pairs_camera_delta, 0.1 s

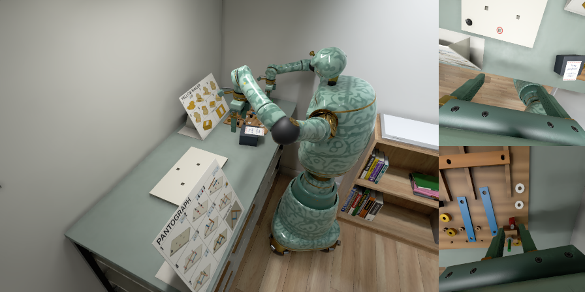R 358 -354 1800, -1 78 62, 27 -60 76, 30. L 86 -104 1073, -1 78 63, 43 -56 71, 110. Base. Camera 937, 1 -78 -63

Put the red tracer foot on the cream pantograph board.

R: position x=+0 y=+1 z=+1 rotation rx=+0.2 ry=+0.2 rz=+0.1 | L: position x=+0 y=+0 z=+0 | base forward=+0 left=+0 turn_left=+0.0
